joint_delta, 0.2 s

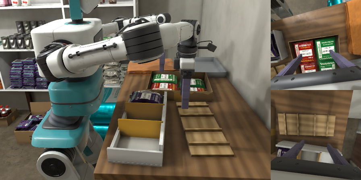R joints 109 30 -103 95 -74 86 70, 469 -120 168, 0 0 -100, -12 -99 0, 102. L joints 84 68 -74 104 92 -101 28, 431 363 143, -1 -1 -100, 14 99 -2, 123. Torso joints 349. Base. Camera 307 -918 560, -2 91 -40, 100 1 -3

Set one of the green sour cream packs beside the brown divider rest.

L473516495424468529403500 B500500500
